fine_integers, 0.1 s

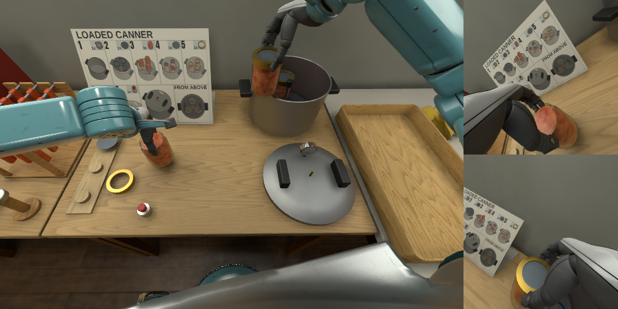R 575 -202 1082, 5 33 -94, 99 -13 1, 68, tips 15 5 124, 24 89 126, 6 88 125. L 512 129 919, 0 0 -100, -99 -15 0, 60, tips 15 -9 125, 24 -84 125, 6 -84 125. Base. Camera 151 -15 1321, 55 -12 -82, -21 -98 0
57498,-20180,108217,-21750,-19190,-3852,6843,1480,486,12449,2381,8884,12558,630,8775,12507,51157,12908,91914,23812,-20491,9,5987,1512,-914,12461,2372,-8418,12534,591,-8383,12516,0,0,0

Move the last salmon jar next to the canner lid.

59880,-22939,109018,-21782,-19189,-3911,5365,1616,2862,12261,2279,7756,12538,633,7590,12344,48794,8097,92014,24253,-19967,9,4487,1624,-3315,12163,2268,-7182,12448,590,-7150,12303,-7,14,0
